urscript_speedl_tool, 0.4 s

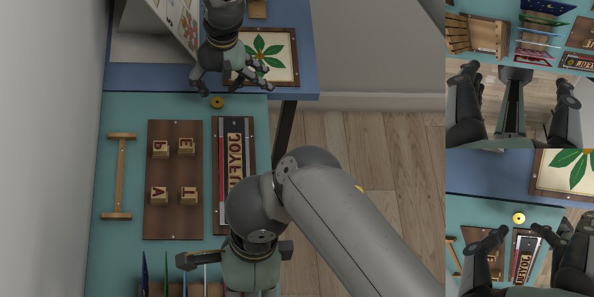R 49 1160 904, 1 100 1, 98 -1 22, 38, tips 0 -29 145, 23 101 131, 0 27 147, -23 100 131. L 77 963 397, 0 100 0, -9 0 100, 126, tips 0 76 145, 23 -74 147, 0 -74 147, -23 -74 147. Base. Camera 1214, 4 84 55, 100 -5 0

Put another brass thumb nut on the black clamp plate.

speedl(in_tool([0.002, -0.005, 0.066, 0.00, 0.00, 0.00]), a=5) # right
rq_move(178) # right
set_thumb([0.000, 0.000, 0.000]) # right
set_index([0.000, 0.000, 0.000]) # right
set_middle([0.000, 0.000, 0.000]) # right
set_ring([0.000, 0.000, 0.000]) # right
speedl(in_tool([-0.001, 0.000, 0.000, 0.00, 0.00, 0.00]), a=5) # left
rq_move(0) # left
set_thumb([0.000, 0.000, 0.000]) # left
set_index([0.000, 0.000, 0.000]) # left
set_middle([0.000, 0.000, 0.000]) # left
set_ring([0.000, 0.000, 0.000]) # left
set_base([0.000, 0.000, 0.000])
